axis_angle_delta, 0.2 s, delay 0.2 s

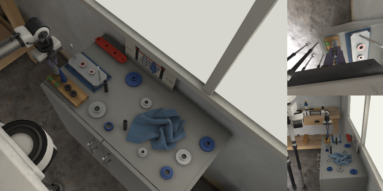R 526 356 113, 1 1 -100, 100 1 1, 12. Base. Camera 292 -294 1081, 37 25 -90, 67 -73 7

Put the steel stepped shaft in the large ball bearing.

position: 5.0 -2.2 3.5; rotation: 0.58 -0.47 0.67 0.1; gripper: 0.0
